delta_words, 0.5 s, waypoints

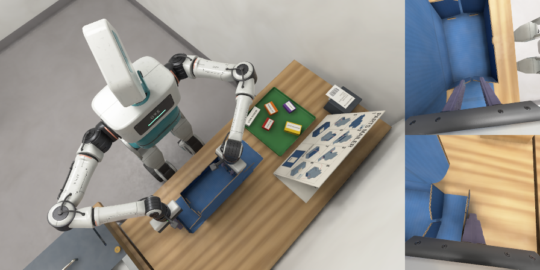R -202 1197 18, 24 94 -25, -72 0 -69, 0. L 24 1131 261, -5 100 -5, -69 0 72, 44. Base. Camera 1212, -8 93 35, 100 8 0

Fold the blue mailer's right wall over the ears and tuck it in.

R right 5 up 12 away 4 tipright 1 L down 7 away 1 tipaway 0 open 1 B500500500
